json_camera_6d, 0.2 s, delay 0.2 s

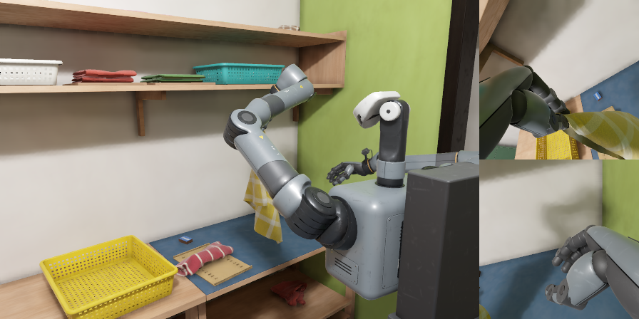R 389 86 1423, -75 66 9, -17 -32 93, 30, tips 17 25 123, 26 71 124, 6 71 124, -15 70 121. L 73 -112 1263, -19 98 9, 79 20 -58, 0, tips 16 -38 124, 24 -51 125, 6 -50 126, -13 -47 121. Base. Camera 663, -2 -98 -20
{"right": {"position": [0.389, 0.086, 1.423], "rotation": [-0.642, -0.684, -0.348, -0.167, -0.318, 0.933], "gripper": 0.030, "thumb": [0.017, 0.025, 0.123], "index": [0.026, 0.071, 0.124], "middle": [0.006, 0.071, 0.124], "ring": [-0.015, 0.070, 0.121]}, "left": {"position": [0.073, -0.112, 1.263], "rotation": [0.587, 0.041, 0.808, 0.788, 0.202, -0.582], "gripper": 0.000, "thumb": [0.016, -0.038, 0.124], "index": [0.024, -0.051, 0.125], "middle": [0.006, -0.050, 0.126], "ring": [-0.013, -0.047, 0.121]}, "base": [0.000, 0.000, 0.000]}

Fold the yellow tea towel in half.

{"right": {"position": [0.318, 0.103, 1.394], "rotation": [-0.695, -0.684, -0.221, -0.075, -0.237, 0.969], "gripper": 0.030, "thumb": [0.017, 0.024, 0.124], "index": [0.026, 0.071, 0.125], "middle": [0.006, 0.071, 0.125], "ring": [-0.015, 0.070, 0.121]}, "left": {"position": [0.072, -0.112, 1.263], "rotation": [0.588, 0.040, 0.808, 0.788, 0.200, -0.583], "gripper": 0.000, "thumb": [0.019, -0.059, 0.117], "index": [0.023, -0.039, 0.120], "middle": [0.006, -0.043, 0.122], "ring": [-0.013, -0.047, 0.121]}, "base": [0.000, 0.000, 0.000]}
